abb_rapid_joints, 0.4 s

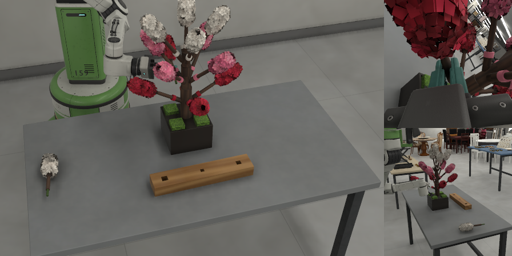R joints -135 45 118 125 46 -84 -139, 527 455 939, 7 100 -7, 55 2 83, 12. Torso joints 478. Base. Camera 2161 498 2005, -77 1 -63, 1 100 1
MoveAbsJ [-135.4,45.1,117.8,124.9,46.1,-84.4,-138.5], vmax, fine, tool0;
g_MoveTo 11.6;
Set_torso [478.2];
Set_base [0.0,0.0,0.0];

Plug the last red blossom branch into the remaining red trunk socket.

MoveAbsJ [-133.9,44.7,114.9,121.8,45.6,-81.9,-139.8], vmax, fine, tool0;
g_MoveTo 6.6;
Set_base [0.0,-0.1,0.0];
